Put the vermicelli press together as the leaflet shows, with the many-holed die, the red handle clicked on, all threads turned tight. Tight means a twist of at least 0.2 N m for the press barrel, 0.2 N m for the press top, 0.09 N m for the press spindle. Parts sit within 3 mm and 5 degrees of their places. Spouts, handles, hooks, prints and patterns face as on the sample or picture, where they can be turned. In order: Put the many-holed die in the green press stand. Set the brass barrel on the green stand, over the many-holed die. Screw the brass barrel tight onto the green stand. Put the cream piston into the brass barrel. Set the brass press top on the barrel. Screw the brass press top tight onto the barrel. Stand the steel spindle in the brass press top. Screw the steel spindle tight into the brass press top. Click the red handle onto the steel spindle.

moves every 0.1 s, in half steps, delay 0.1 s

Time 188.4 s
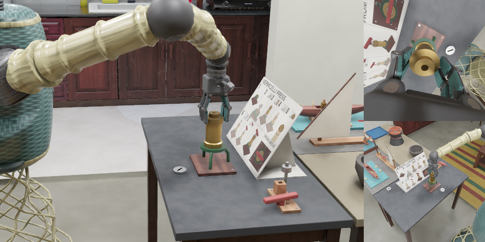C520 R528649681500600500403500475064e491547576

R499500498500512500500
hold
hold
R497500499500510500516
hold
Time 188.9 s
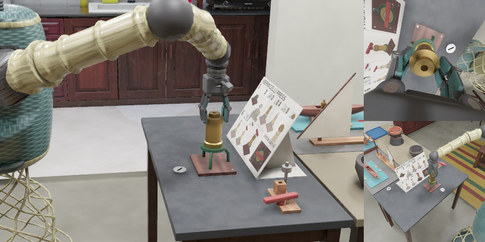C520 R528649681500600500403500476063e491548575

hold
hold
R500492500500498500500
R500480500500488500500
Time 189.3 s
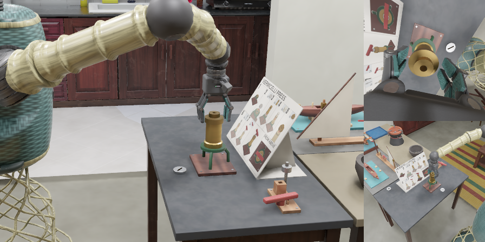C520 R528648681500600500402500480079e491547575

R500464500500478500500
R498450501500472500500
R512444492500468500472
R532448472500466500500
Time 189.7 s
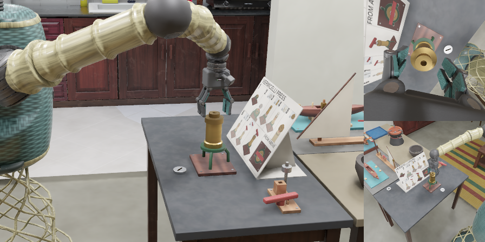C520 R528640681500600500407500463079e489545573

R553464453500466500500
R569488438500466500500
R577506432499466498500e502536463
R577518432499466498500
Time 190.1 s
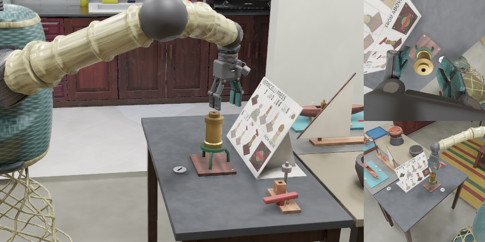C520 R541634670500600500420500440052e488550564

R577526432499466498500
R576530433500468500500
R574532434499468498500
R574536434499466498500
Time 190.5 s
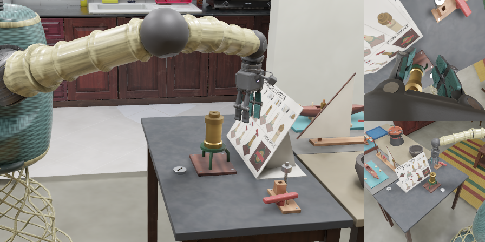C520 R558639655499600500438500421051e489558559

R572542435499466498500
R570548439499466498500
R565550445501466497500
R555548452501466497500
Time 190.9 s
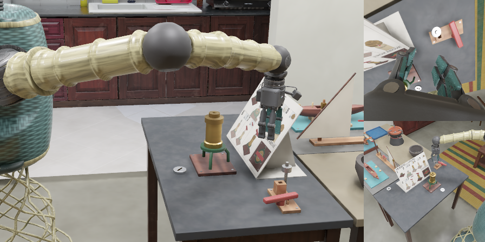C520 R574649640499600500461500408051e491566558

R544544461499468498500
R531538475499470498500
R519530485499474498500
R511518491499482498500
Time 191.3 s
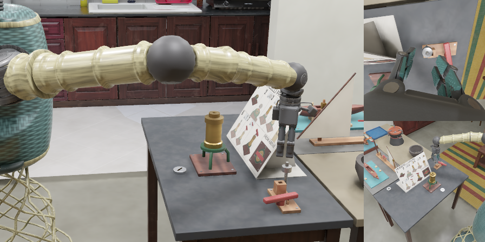C520 R583659632500600500484500401051e493572558

R504510495500490500500
hold
R501500502502498499500
hold
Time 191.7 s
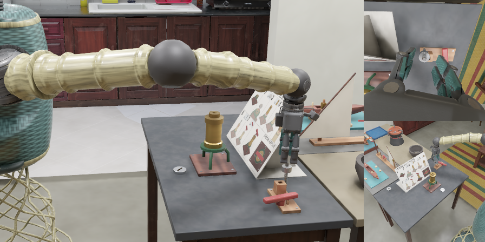C520 R584661631500600500490500400051e493573558

hold
hold
R498508501
R498518501
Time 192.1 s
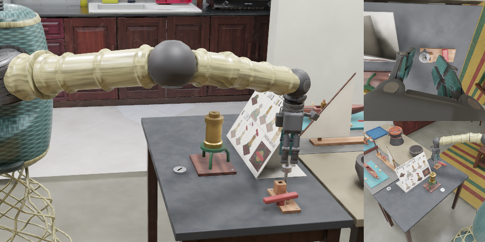C520 R584661631500600501491501400051e493573558

R501528502
R501532502
R498530501
R498520501e503512501
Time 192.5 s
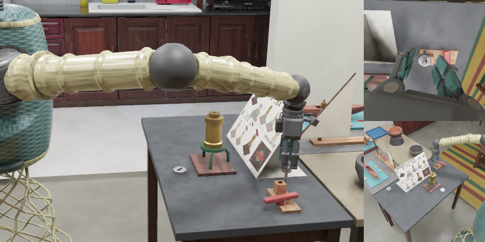C520 R584667631500600500491500400051e494576559

R500510500e502512499
R500504500
hold
R498498501499500498460
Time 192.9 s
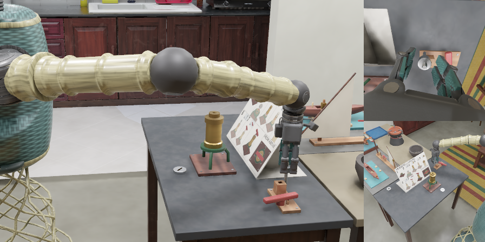C520 R584670631500600500491500400051e494578559

R498498501499500498460
R498498501500500500460
R500500500500500500467
hold
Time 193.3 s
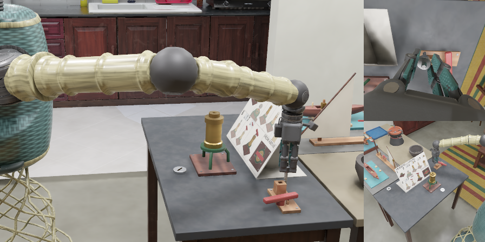C520 R584670631500600500491500400028e494578559

hold
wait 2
R498490501498492501500
R498476501500482500500
R499458503500474500500
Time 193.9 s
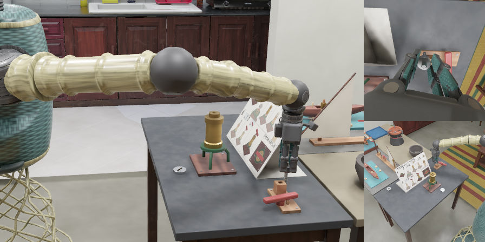C520 R584668631500600500495500400028e494577559

R498446501500468500500
R499436503500466500500
R499430503500466500500
R493422507500466500500
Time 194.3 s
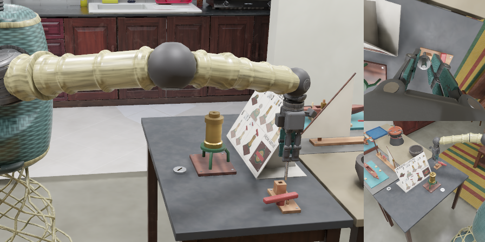C520 R584656631500600500519500402028e492572557

R484414515500466500500
R468414528498466501500
R455418541498466501500
R443428552500466500500
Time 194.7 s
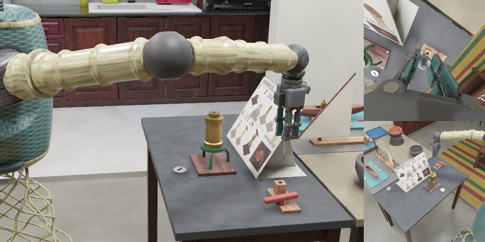C520 R579639636500600500544500410028e490565556

R437438556500466500500
R432448560501466502500
R429454564501466502500e496482505
R427462567499466503500e499486510
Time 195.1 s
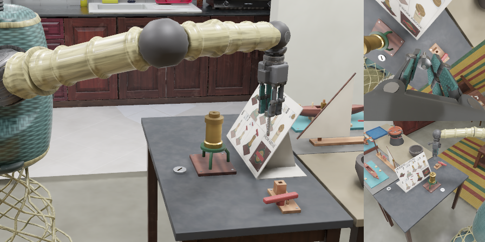C520 R565626648501600500566500425028e488559556

R424468567499466503500
R424474570500466500500
R424480570500468500500
R426486566501468502500
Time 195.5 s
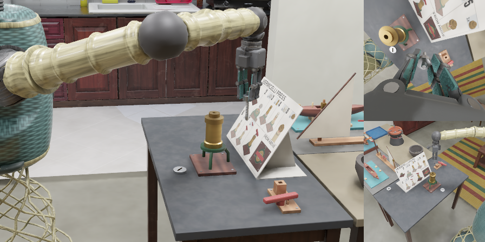C520 R549619663501600500583499444028e488554560

R433492561501466502500
R442500553501466502500
R450502545501466502500
R461504535501466502500
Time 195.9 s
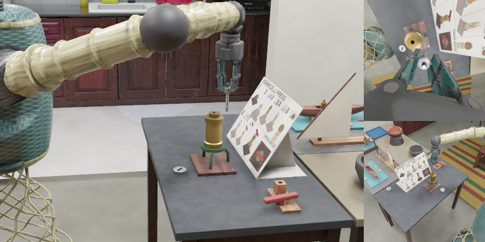C520 R535618675500600500595500467028e489553565

R469506525500466500500
R479506519500468500500
R486504514500472500500e509514506
R489502509500478500500e507512503
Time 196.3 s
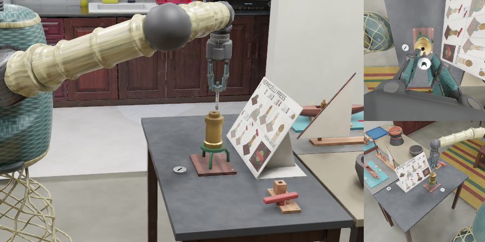C520 R529619681500600500600500492028e491554567

R493502504500486500500
R497500502501492502500
hold
R501500502500500500500
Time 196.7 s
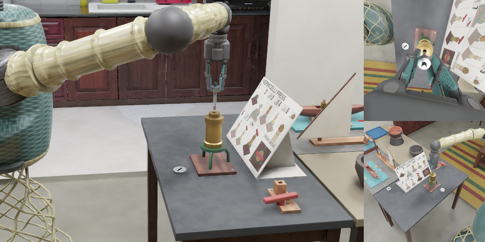C520 R528620681500600500600500502028e491555567

hold
R498498501
hold
hold
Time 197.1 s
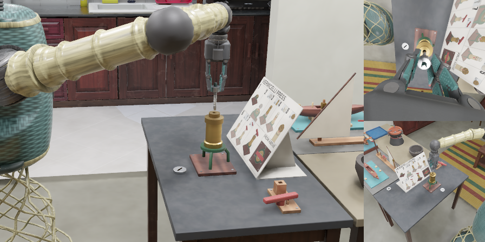C520 R528620682500600500600500502028e491555567

R500504500
R501510502
R499516503
R499520503
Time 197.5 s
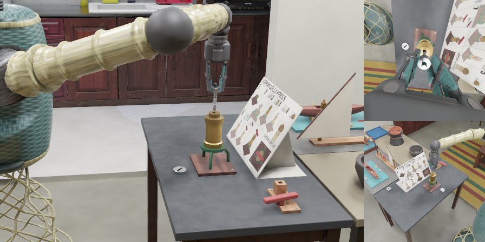C520 R528621682500600500600500502028e492556567

R500520500
R500518500
R498520501
R498524501
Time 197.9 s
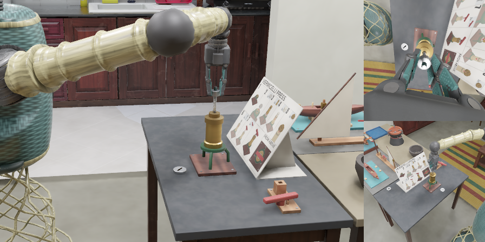C520 R528624682500600500600500501028e492556568

hold
R500526500
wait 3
R498508501500498500500
R498494501500496500500
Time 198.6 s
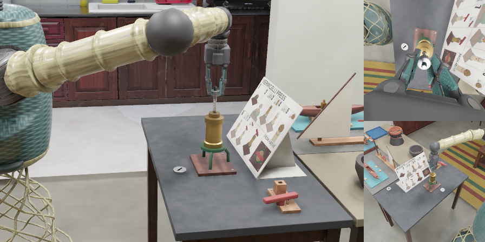C520 R528624682500600500600500502028e492556568

R498490501500494500500
hold
R498490501500522500500
R498492501500548500500
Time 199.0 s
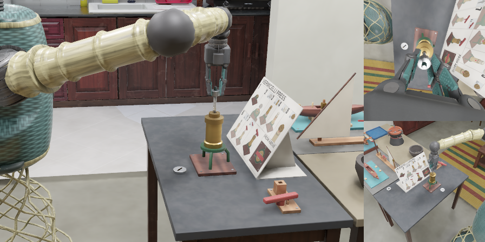C520 R528623682500600500600500498028e492555568

R498496501500560500500
R498504501500558500500
R500506500500536500500
R500506500
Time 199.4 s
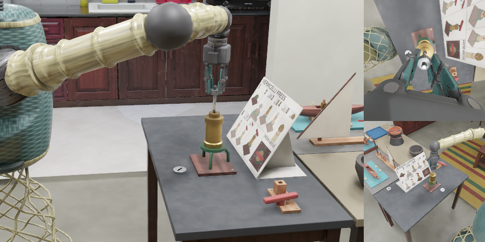C520 R528623682501600500592499461028e491552568

R498504501501506502500
R498502501500516500500e502504499
R498502501500548500500
R498502501500580500500
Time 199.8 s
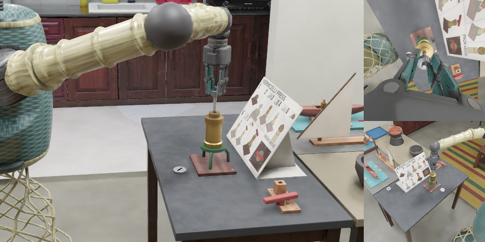C520 R529624682500600500583500444028e491552568

R498504501500594500500
R500504500500596500500
R500502500498596501500e493480507
R500502500498596501500
